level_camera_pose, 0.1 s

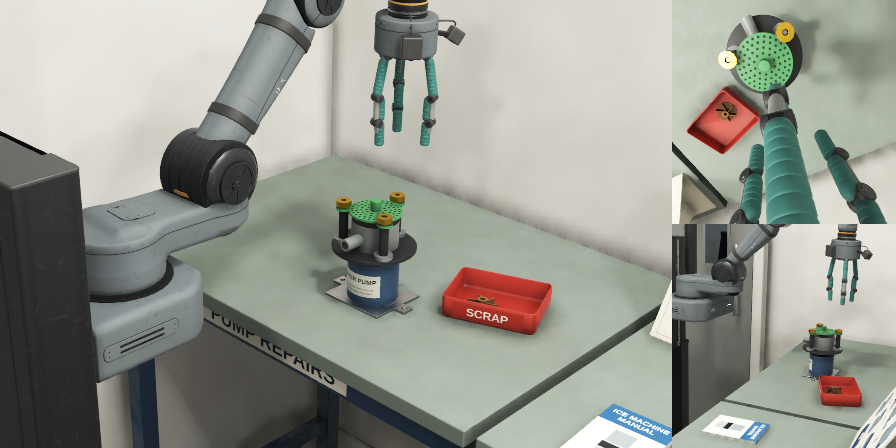R 118 628 1736, -1 100 0, -90 -1 43, 70. Base. Camera 912, 1 42 91, 100 -2 0
R530657684499600500410499543070 B500500500

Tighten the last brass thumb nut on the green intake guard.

done
